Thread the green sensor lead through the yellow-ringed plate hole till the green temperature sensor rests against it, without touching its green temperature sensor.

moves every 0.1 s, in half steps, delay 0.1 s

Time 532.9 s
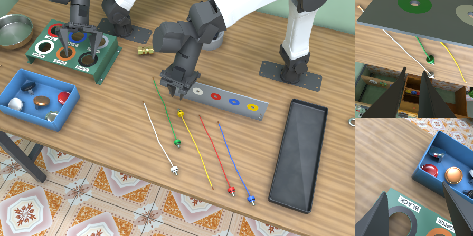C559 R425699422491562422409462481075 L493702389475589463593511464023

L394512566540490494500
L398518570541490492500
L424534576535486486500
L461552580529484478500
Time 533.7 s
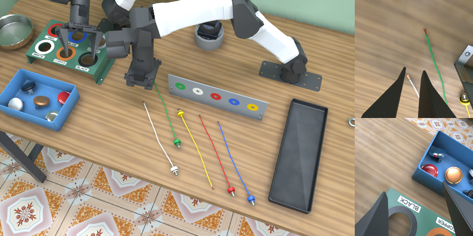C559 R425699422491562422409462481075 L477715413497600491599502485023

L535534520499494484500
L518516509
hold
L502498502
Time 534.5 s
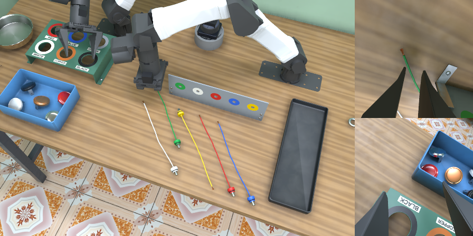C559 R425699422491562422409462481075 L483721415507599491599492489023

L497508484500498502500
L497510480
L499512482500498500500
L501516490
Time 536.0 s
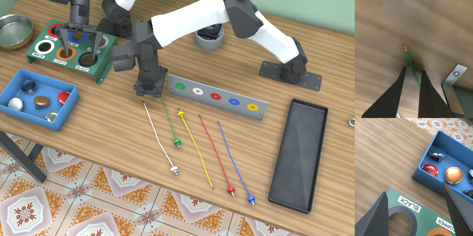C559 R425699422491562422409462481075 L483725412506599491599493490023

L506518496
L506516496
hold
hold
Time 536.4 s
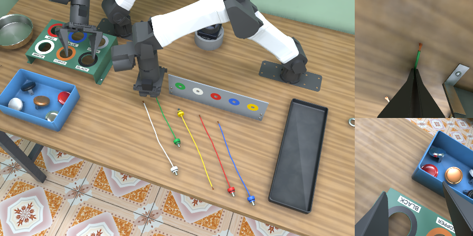C559 R425699422491562422409462481075 L482725412505599491599494490003

hold
R518500505508488504500 L500490494500500504500
R535500512515474511500 L497462484501500512500
R555500517525458519500 L496426466501500524500
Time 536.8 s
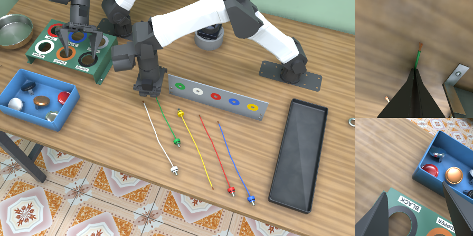C559 R426700422492563423410462478075 L482725412505599491599494490003

R567502522531448524500 L499400446498502536500
R577504524533440524500 L512392429496502542500
R577504526535440524460 L529404422494502540500
R577502526535440526460 L547420419496504536500
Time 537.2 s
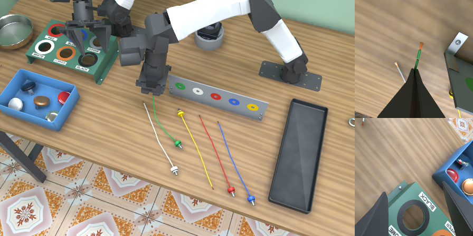C559 R439700426507577437431459441075 L483708401483598490598516489003

R577500526534440528461 L561434419496506532500
R577502526533442526500 L576450426498510528500
R579502525533440526500 L590462435501512524500
R585502521531440526500 L601470444505516520500
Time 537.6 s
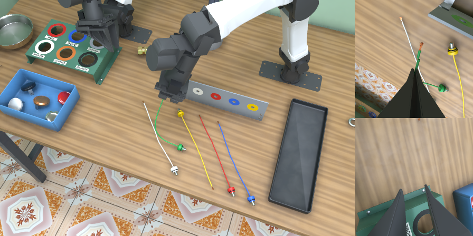C559 R454701431514591460467466412030 L495697386463592490592536485003

R591502515528438528500 L605476448505516518500
R602504510522438529500 L607478450505516518500
R608506502518440529500 L607478452505516518500
R617506493510442527500 L609480450505518518500
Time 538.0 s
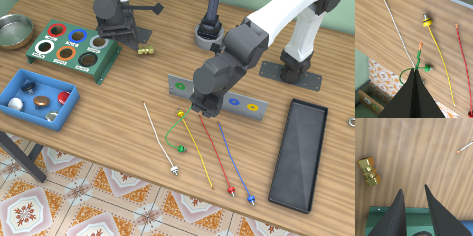C559 R472701434509598480510480403030 L514692375452588497586546478003

R621508483503446524500 L609484450505518518500
R624508473493452522500 L611496454509518521500
R620510463485458517500 L604508460513516523500
R619512455477464511500 L582532473516514529500
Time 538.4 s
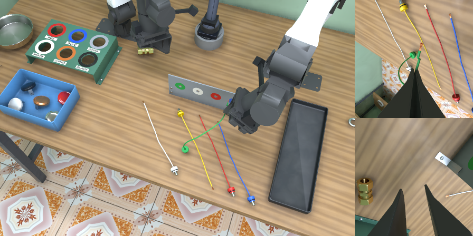C559 R492702430500599483541484410030 L532690367443582505578556471003

R617512449472468506500 L559552485520512531500
R619510445470470504500 L538564500522510533500
R623510443468470504500 L525570511524508533500
R625510443468470502500 L521568525524506529500
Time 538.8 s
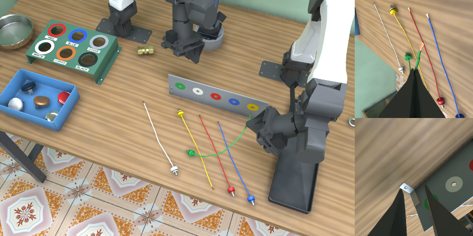C559 R513704421500594467560473425030 L544699363430569519564572473003

R621510445468472502500 L520560535521504523500
R619510443468472504500 L520542537511502515500
R617510443470472504500 L518522537506502508500
R611510446470472504500 L511510525
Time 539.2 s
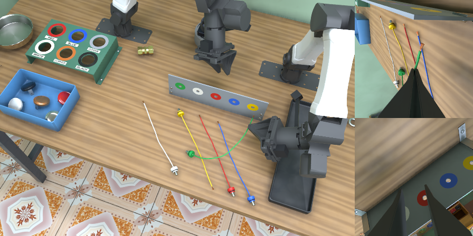C559 R539706409507584446574459446030 L549710369421554529551584481003

R601508452474474505500
R580506463478480503500
R564506470482484503500
R537504482
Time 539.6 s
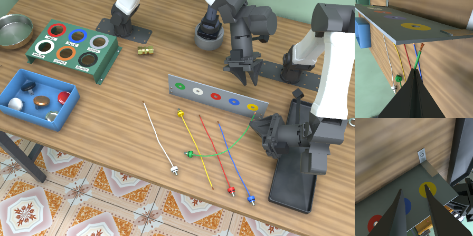C559 R556707400515574435581453465030 L550711372421553530550585482003

hold
hold
hold
hold
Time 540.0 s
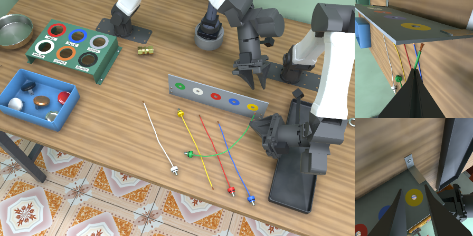C559 R559708399516573433583453468030 L550711372421553530550585482003

hold
hold
hold
hold
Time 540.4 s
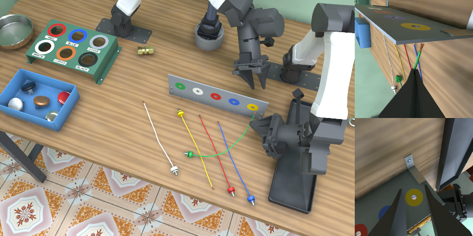C559 R559708399516573433583453468030 L550711372421553530550585482003

hold
hold
hold
hold
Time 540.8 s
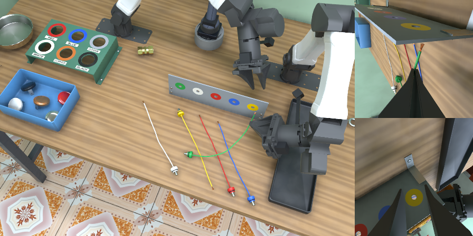C559 R559708399516573433583453468030 L550711372421553530550585482003

hold
hold
hold
hold
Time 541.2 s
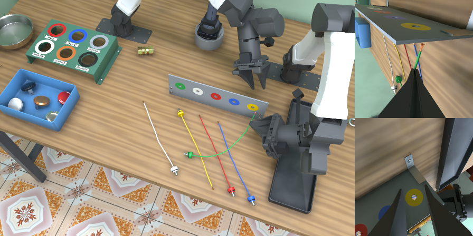C559 R559708399516573433583453468030 L550711372421553530550585482003

hold
L496494504500496502500
L493492510500492502500
R504502498 L491492512500488500500
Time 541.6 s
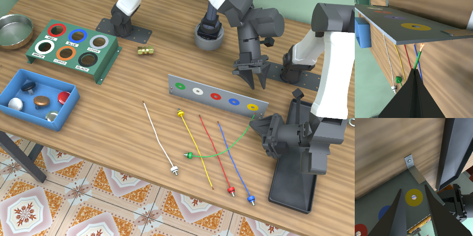C559 R559708399516573433583453468030 L549711372421553530550585482003

L489492511500488500500
hold
hold
hold
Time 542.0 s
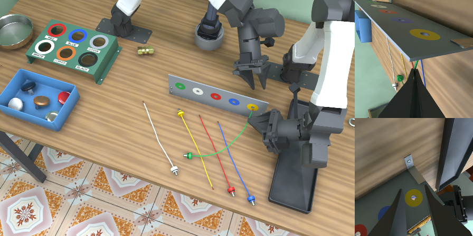C559 R559708399516573433583453468030 L548710374419553525551585485003

hold
hold
hold
L496500506
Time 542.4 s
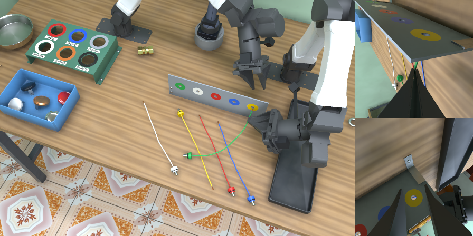C559 R559708399516573433582453468030 L548710374419553525551585485003

L494502508
hold
L496500502
hold
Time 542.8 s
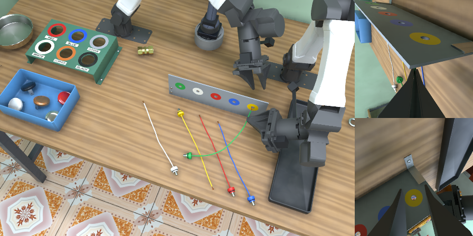C559 R559708399516573433582453468030 L547711375419553525551585486003

L498498502
hold
L502498502
L504498500
L504498502
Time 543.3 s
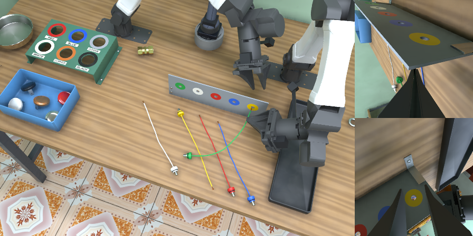C559 R559708399516573433582453468030 L548711375419553525551585485003

hold
hold
L500500500500498500500
hold
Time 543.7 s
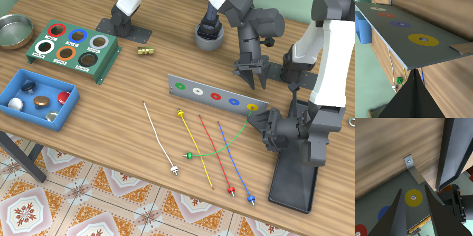C559 R559708399516573433582453468030 L548711375419553525551585485003

hold
hold
R500506494 L502498502
R497512486
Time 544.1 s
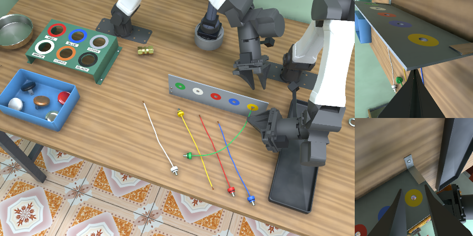C559 R559708398516573433582453468030 L548711375419553525551585486003

R497516482 L504498504
R493520478 L504498506
R491520477 L504498508
R491520481 L504500508
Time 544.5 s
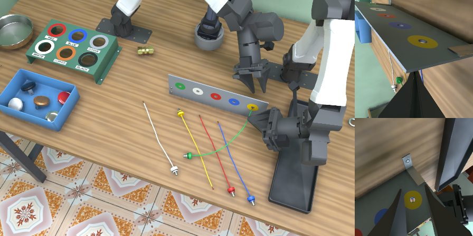C559 R558710395516572433582453469030 L548711376419553524551585486003

L502500506
R496512496 L502498504
hold
hold
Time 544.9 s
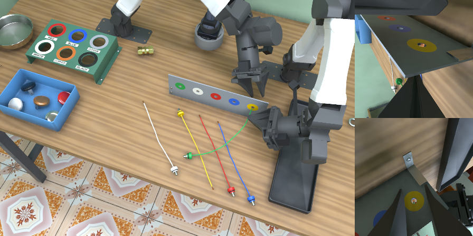C559 R558711393516572432582453469030 L549711376419553524551585486003

hold
R494510492 L505498512
R491512481 L511498525
R487512477 L514500531
R489510477 L512500529
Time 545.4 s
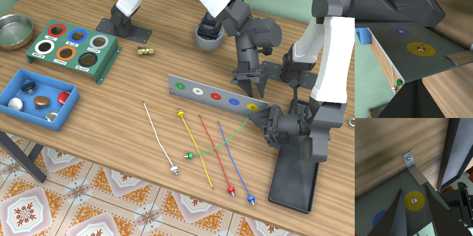C559 R557711391516572433583453469030 L550711379419553524551585486003

R491506477 L509500521
R493508480
hold
R500502492
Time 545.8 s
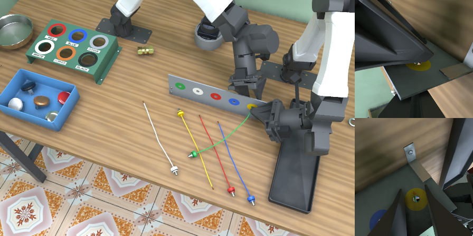C559 R555712388516573433583453469030 L551711382419553524551585486003

R500502492500500500476
hold
hold
hold
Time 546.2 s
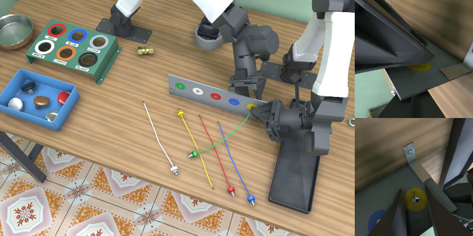C559 R555712388516573433583453469030 L551711382419553524551585486003

hold
hold
hold
hold
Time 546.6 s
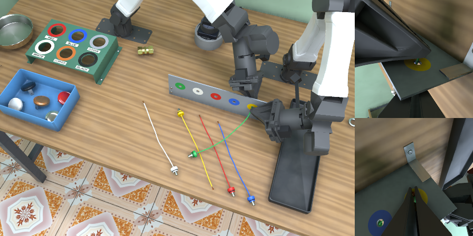C559 R555712388516573433583453469005 L551711382419553524551585486003

hold
hold
L502500502500500500519
hold
hold
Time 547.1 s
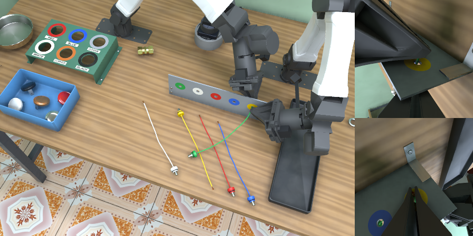C559 R555712388516573433583453469005 L551711382419553524551585486009

hold
L506496498498498496500
L515492491495494490500
R498504500500494502500 L525484481491490481500
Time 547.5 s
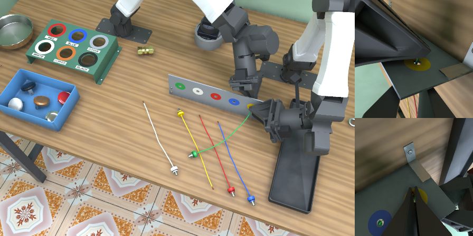C559 R555712388516573433583453469005 L552711381419554523552584486022

R495504514500486506500 L532478474490484473500
R488504527499476510500 L532474470488482469500
R480500537499470512500 L530476468486480467500
R475498547499464514500 L526476467486480465500
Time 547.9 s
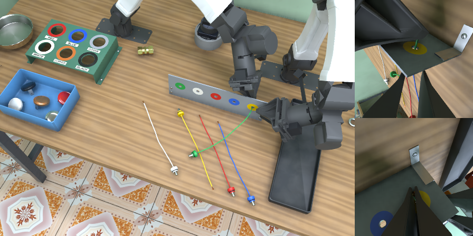C559 R554713391520573435587457478005 L557707377428568512567573486022

R473500551499462518500 L526476467486480465500
R469504548499462518500 L524476465486480465500
R466506542499462518500 L520476467486480467500
R462506538499460518500 L518476467486480467500
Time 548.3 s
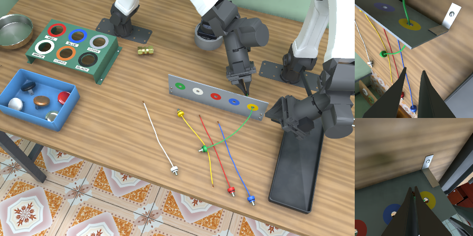C559 R549713399527575439594466500005 L561703371445583497583555490022

R462504534499460518500 L518476467484480467500
R458502528497460516500 L518478465484480465500
R451504523497462516500 L520476467484480465500
R447506523499462516500 L520476467484480467500
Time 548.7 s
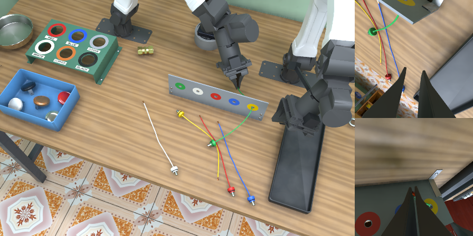C559 R542714405534578447594477525005 L565700365465592483594535497022

R447506523499462516500 L518478471486482471500
R446508525499462516500 L513480475489486475500
R444510529499460518500 L511482481491488479500
R444512531499460518500 L507488486493492486500
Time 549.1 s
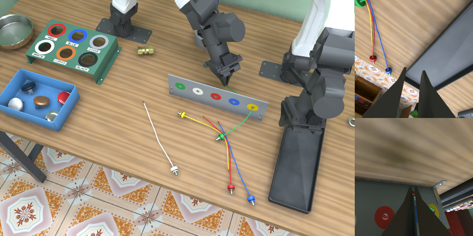C559 R533716409538581454587486548005 L568696360485595473598517505022

R442514535501462518500
R440518539501462518500
R441522545501462518500
R445524547499464516500
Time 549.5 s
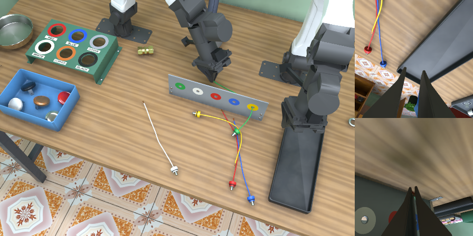C559 R523718415539585463573496568005 L569695359490595471599513507022

R447524547499468514500
R452522541499474512500
R460520540501478512500
R470516534501482510500
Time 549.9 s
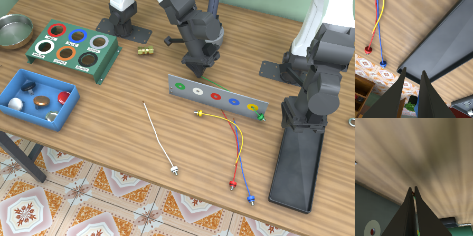C559 R514722423538587470558502581005 L569695359490595471599513507022

R476512531502486506500
R483508523500492504500
R489506515
hold
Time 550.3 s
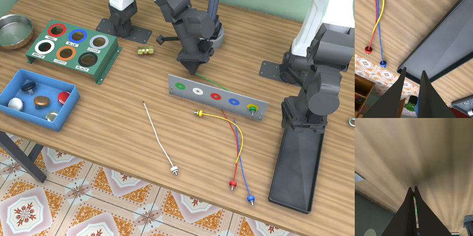C559 R511724427538588472552504585005 L569695359490595471599513507022

hold
hold
hold
hold
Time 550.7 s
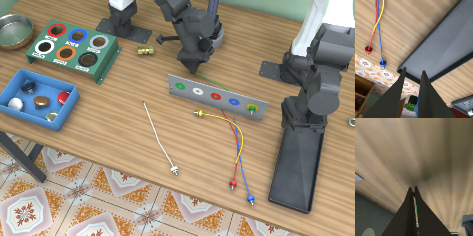C559 R512724427538588472552504585005 L569695359490595471599513507022

hold
hold
hold
hold
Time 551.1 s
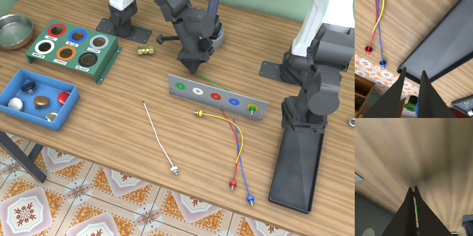C559 R512724427538588472552504585005 L569695359490595471599513507022

hold
R492506508504498504526
hold
hold
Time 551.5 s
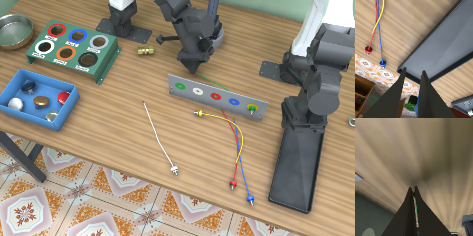C559 R511724427538588473552504585017 L569695359490595471599513507022

hold
R496500506
R496484504
R492462502502500502500
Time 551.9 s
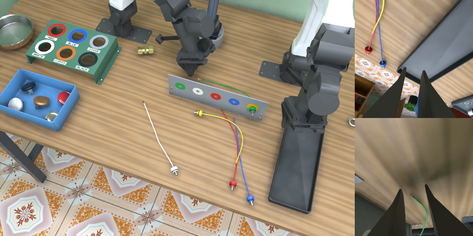C559 R511724427537589473552504585031 L569695359490595471599513507022

R480434503502504504500
R460418504506510508500
R442422505509516515500
R434434504511518517500
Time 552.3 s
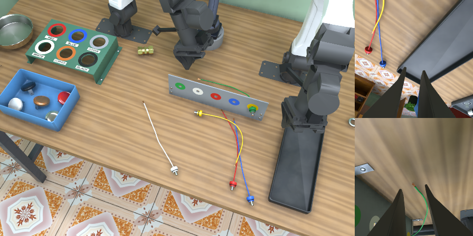C559 R505713428532591475555504584031 L569695359490595471599513507022

R438450506509516515500
R454462505505512510500
R474476505
hold
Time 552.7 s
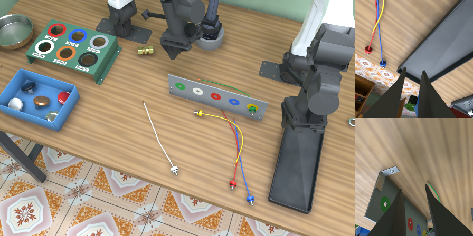C559 R496705429522595478561505579031 L569695359490595471599513507022

R498494498500502500500
hold
hold
L486510499508502498500
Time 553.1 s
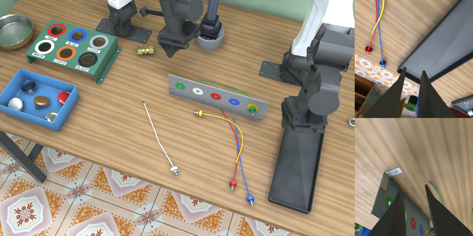C559 R495704429521595478562505579031 L569695359490595471599513507022

L472524500516504495494
L456540501527508492500
L446550505531510492500
L438558506535512490500
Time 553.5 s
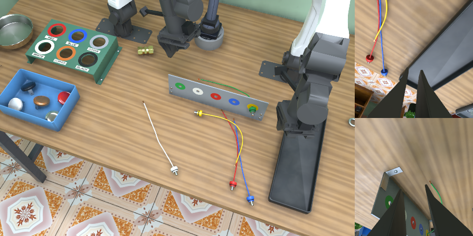C559 R495704429521595478562505579031 L563700359492598482600509504016

L435566512535512490500
L439568517533510490500
L447568523529508492500
L457560524522506493500
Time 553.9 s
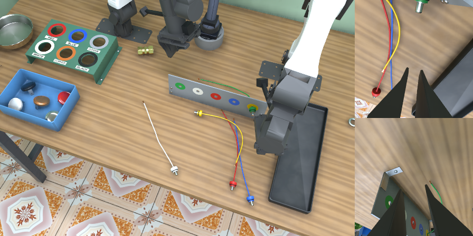C559 R495704429521595478562505579031 L553711361497600502600503499016

L465548520518506495500
L477530513
hold
hold
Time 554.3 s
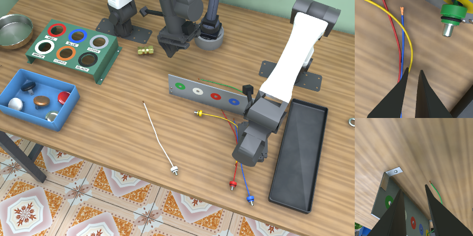C559 R495704429521595478562505579031 L547720365501599514600500495016

L498502500
L498504500
L498512502
L502522502
L502526504
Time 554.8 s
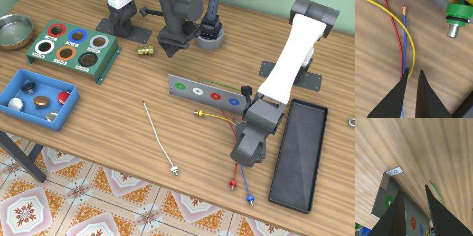C559 R495704429521595478562505579031 L547722365501599513600500495016

L502522504
L500518502
L500518502
L502518502
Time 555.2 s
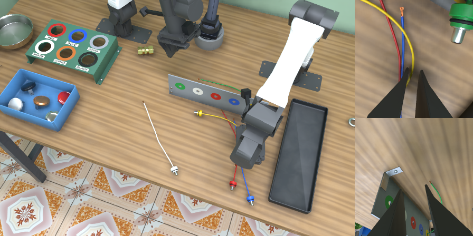C559 R495704429521595478562505579031 L547725365501599513600500495016

L502518502
L502516502
L502518502
hold
